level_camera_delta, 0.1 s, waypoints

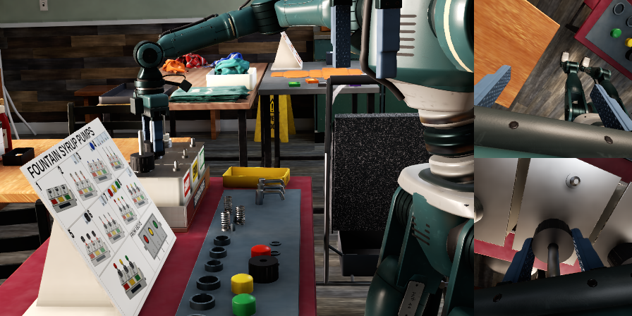R -206 353 1672, 0 100 0, 45 0 -89, 50. L 141 89 843, 0 100 0, -26 0 96, 110. Base. Camera 499, -1 23 97, 100 3 0

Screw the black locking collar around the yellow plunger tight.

R500500500500499500510 L500500499 B500500500
